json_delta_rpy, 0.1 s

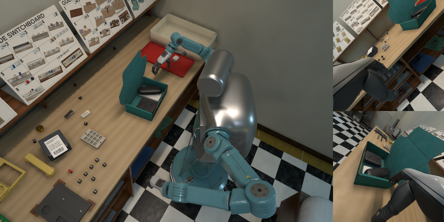R 388 -383 923, 1 1 -100, 77 64 2, 96, tips 15 -11 123, 21 105 125, 4 105 125. L 335 397 938, 0 0 -100, -87 50 0, 40, tips 15 -19 124, 21 -74 125, 4 -74 125. Base. Camera 354 730 2017, -2 -58 -81, -99 -8 8

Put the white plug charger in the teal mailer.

{"right": {"position": {"x": -7.0, "y": -22.4, "z": -0.6}, "rotation": {"roll": -0.1, "pitch": 0.0, "yaw": -4.3}, "thumb": {"thumb_x": 0.0, "thumb_y": 1.0, "thumb_z": 0.5}, "index": {"index_x": 0.0, "index_y": -1.6, "index_z": 0.4}, "middle": {"middle_x": 0.0, "middle_y": -1.5, "middle_z": 0.0}}}
